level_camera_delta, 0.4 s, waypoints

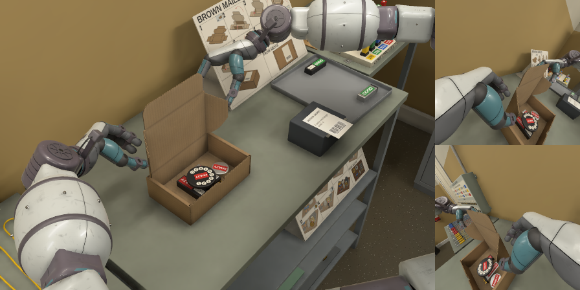R -8 776 1029, -20 65 -73, -97 -1 25, 46, tips 21 25 153, 30 91 154, 6 91 155. L -187 778 822, 69 66 30, 39 1 -92, 46, tips 21 -25 153, 30 -92 154, 6 -92 155. Base. Camera 952, 0 68 74, 100 0 0

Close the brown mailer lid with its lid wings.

R489506454519494515499t500501500i500499500m500500500 L545506517513507519499t500500500i500500500m500501499 B500500500
